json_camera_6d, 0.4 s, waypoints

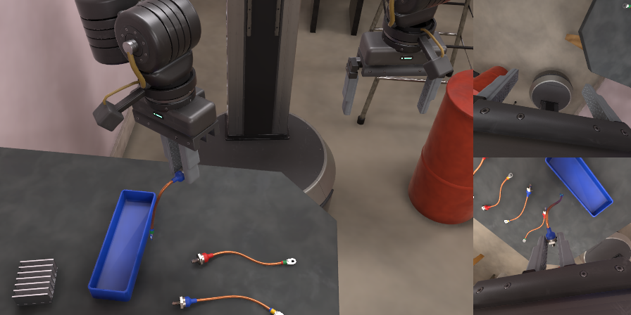R -73 16 697, 7 76 64, -77 -37 52, 18. L 234 -83 788, -1 68 73, -100 2 -3, 110. Camera 692, 1 -69 -73
{"right": {"position": [-0.073, 0.016, 0.697], "rotation": [-0.637, 0.531, -0.558, -0.768, -0.372, 0.522], "gripper": 0.018}, "left": {"position": [0.234, -0.083, 0.788], "rotation": [0.033, 0.729, -0.684, -0.999, 0.020, -0.027], "gripper": 0.110}}

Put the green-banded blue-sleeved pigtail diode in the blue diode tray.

{"right": {"position": [-0.171, 0.039, 0.679], "rotation": [-0.183, 0.633, -0.752, -0.983, -0.107, 0.149], "gripper": 0.000}, "left": {"position": [0.234, -0.083, 0.788], "rotation": [0.033, 0.729, -0.684, -0.999, 0.021, -0.026], "gripper": 0.110}}
